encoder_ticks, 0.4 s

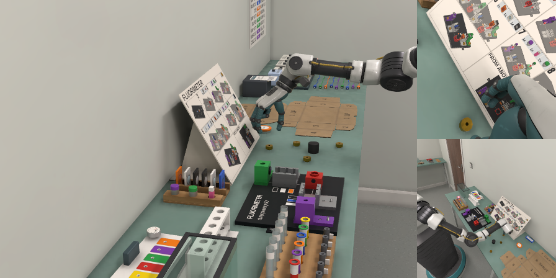R joints 23 50 65 64 -64 -33, 484 -577 64, 0 1 -100, 98 19 0, 52, tips 15 13 124, 23 80 126, 7 80 125, -10 40 66, -21 39 60. Torso joints 428. Base. Camera 793 1193 670, -6 -94 -34, -100 7 -3
2309,2614,2788,2781,1320,1672,52,15,13,124,23,80,126,7,80,125,-10,40,66,-21,39,60,428,0,0,2048

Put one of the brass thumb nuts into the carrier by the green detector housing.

2305,2610,2784,2776,1333,1669,52,15,13,124,23,80,126,7,80,125,-10,40,66,-21,39,60,428,0,0,2048
